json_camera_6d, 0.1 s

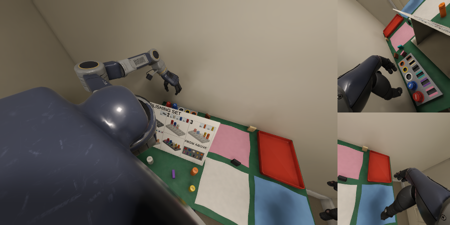R 485 262 337, 0 61 79, 79 -49 38, 96, tips 15 -12 123, 21 106 124, 4 106 125, -13 107 122, -28 104 102. L 21 -139 735, 5 50 86, -92 -30 23, 48, tips 15 -16 125, 24 -78 126, 6 -78 125, -10 -40 66, -21 -39 59. Base. Head 52 52. Camera 737, 0 -61 -79
{"right": {"position": [0.485, 0.262, 0.337], "rotation": [-0.617, -0.622, 0.483, 0.787, -0.486, 0.380], "gripper": 0.096, "thumb": [0.015, -0.012, 0.123], "index": [0.021, 0.106, 0.124], "middle": [0.004, 0.106, 0.125], "ring": [-0.013, 0.107, 0.122], "little": [-0.028, 0.104, 0.102]}, "left": {"position": [0.021, -0.139, 0.735], "rotation": [-0.380, 0.811, -0.446, -0.924, -0.304, 0.233], "gripper": 0.048, "thumb": [0.015, -0.016, 0.125], "index": [0.024, -0.078, 0.126], "middle": [0.006, -0.078, 0.125], "ring": [-0.010, -0.040, 0.066], "little": [-0.021, -0.039, 0.059]}, "base": [0.000, 0.000, 0.000], "head": [0.906, 0.909]}

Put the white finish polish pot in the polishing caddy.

{"right": {"position": [0.485, 0.262, 0.337], "rotation": [-0.617, -0.622, 0.482, 0.787, -0.486, 0.379], "gripper": 0.096, "thumb": [0.015, -0.012, 0.123], "index": [0.021, 0.106, 0.124], "middle": [0.004, 0.106, 0.125], "ring": [-0.013, 0.107, 0.122], "little": [-0.028, 0.104, 0.102]}, "left": {"position": [0.010, -0.145, 0.702], "rotation": [-0.379, 0.809, -0.450, -0.924, -0.302, 0.235], "gripper": 0.048, "thumb": [0.015, -0.016, 0.125], "index": [0.024, -0.078, 0.126], "middle": [0.006, -0.078, 0.125], "ring": [-0.010, -0.040, 0.065], "little": [-0.021, -0.039, 0.059]}, "base": [0.000, 0.000, 0.000], "head": [0.906, 0.909]}
